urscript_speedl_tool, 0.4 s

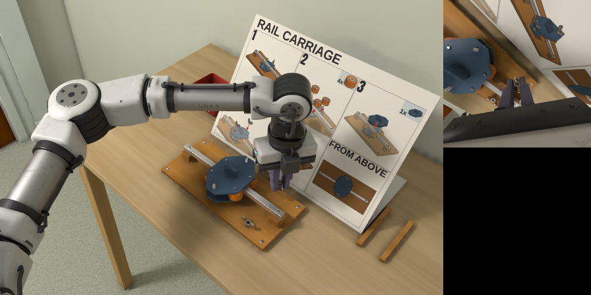R 118 690 575, 0 100 0, 97 0 22, 13. Base. Camera 748, 0 71 70, 100 0 0

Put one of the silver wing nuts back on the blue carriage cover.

speedl(in_tool([0.067, -0.038, -0.073, -0.01, 0.01, -1.86]), a=5)
rq_move(255)
set_base([0.000, 0.000, 0.000])
